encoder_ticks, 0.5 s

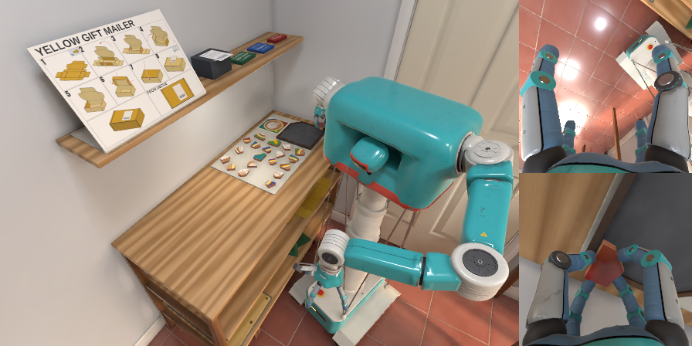R joints -42 0 99 95 36 -104 -16, -308 -549 880, -6 3 -100, 0 -100 -3, 32, tips 0 -24 123, 27 0 123, 0 22 123, -28 0 123. L joints 71 38 -78 92 -101 79 -23, 462 139 952, 0 0 -100, 0 -100 0, 126, tips 0 73 123, 73 0 123, 0 -73 123, -73 0 123. Torso joints 557. Base. Camera 851 364 1797, -45 -60 -66, -77 63 -5
1572,2044,3175,3133,2455,862,1863,32,0,-24,123,27,0,123,0,22,123,-28,0,123,2856,2485,1163,3090,897,2952,1791,126,0,73,123,73,0,123,0,-73,123,-73,0,123,557,0,0,2048

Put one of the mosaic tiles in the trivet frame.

1573,2046,3173,3123,2455,865,1860,18,0,-11,118,11,-2,117,0,7,116,-13,-2,118,2856,2485,1163,3090,897,2952,1791,126,0,73,123,73,0,123,0,-73,123,-73,0,123,557,0,0,2048
